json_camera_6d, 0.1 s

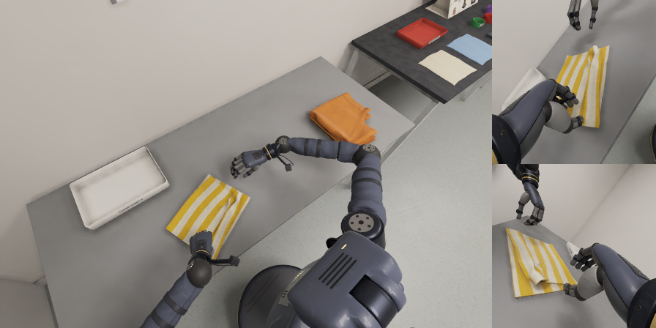R -23 49 1036, -55 62 56, -73 -4 -68, 41, tips 15 19 124, 21 75 125, 4 75 125, -12 75 121, -28 77 109. L -135 305 904, -1 48 88, 16 87 -47, 26, tips 15 -27 125, 21 -67 125, 4 -68 125, -13 -68 122, -27 -70 109. Base. Camera 1817, 0 -52 -86
{"right": {"position": [-0.023, 0.049, 1.036], "rotation": [0.399, 0.782, -0.479, -0.733, -0.042, -0.679], "gripper": 0.041, "thumb": [0.015, 0.019, 0.124], "index": [0.021, 0.075, 0.125], "middle": [0.004, 0.075, 0.125], "ring": [-0.012, 0.075, 0.121], "little": [-0.028, 0.077, 0.109]}, "left": {"position": [-0.135, 0.305, 0.904], "rotation": [0.987, -0.139, 0.086, 0.163, 0.866, -0.473], "gripper": 0.026, "thumb": [0.015, -0.027, 0.125], "index": [0.021, -0.067, 0.125], "middle": [0.004, -0.068, 0.125], "ring": [-0.013, -0.068, 0.122], "little": [-0.027, -0.070, 0.109]}, "base": [0.000, 0.000, 0.000]}

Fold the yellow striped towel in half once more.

{"right": {"position": [-0.023, 0.054, 1.044], "rotation": [0.470, 0.753, -0.460, -0.675, -0.030, -0.737], "gripper": 0.041, "thumb": [0.015, 0.019, 0.124], "index": [0.021, 0.075, 0.125], "middle": [0.004, 0.075, 0.125], "ring": [-0.012, 0.075, 0.121], "little": [-0.028, 0.077, 0.109]}, "left": {"position": [-0.133, 0.309, 0.914], "rotation": [0.986, -0.139, 0.091, 0.165, 0.864, -0.476], "gripper": 0.026, "thumb": [0.015, -0.027, 0.125], "index": [0.021, -0.068, 0.125], "middle": [0.004, -0.068, 0.125], "ring": [-0.012, -0.068, 0.122], "little": [-0.027, -0.070, 0.109]}, "base": [0.000, 0.000, 0.000]}
